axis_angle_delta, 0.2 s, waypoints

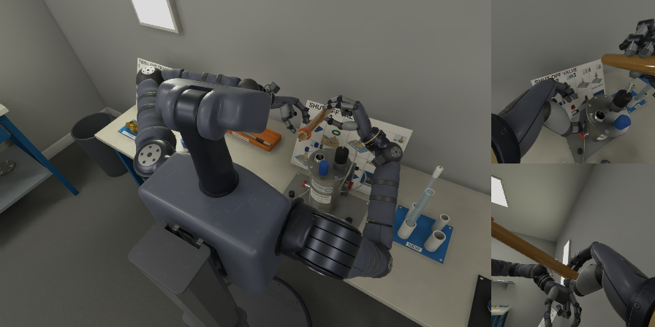R 488 -60 465, -13 99 -3, 34 7 94, 18, tips 16 27 124, 24 60 126, 6 60 125, -10 43 56, -22 42 51. L 511 40 358, -13 -57 -81, -98 22 0, 50, tips 15 -14 124, 23 -80 126, 6 -79 125, -10 -40 66, -21 -40 59. Base. Camera -184 -274 1034, 51 43 -75, 53 -84 -12

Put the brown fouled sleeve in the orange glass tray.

right position: -0.1 0.0 0.5; rotation: 0.07 -0.95 -0.32 19.6; gripper: 0.3; thumb: 0.5 3.0 -1.1; index: -0.3 -1.9 -0.8; middle: 0.0 -1.1 -0.5; ring: 0.0 -0.1 0.0; little: 0.0 0.0 0.0
left position: -0.2 -1.0 -2.8; rotation: 0.59 -0.69 0.42 0.3; gripper: 5.0; thumb: 0.0 0.0 0.0; index: 0.0 0.1 0.0; middle: 0.0 0.0 0.0; ring: 0.0 0.0 0.0; little: 0.0 0.0 -0.1
base: 0.0 0.0 0.0
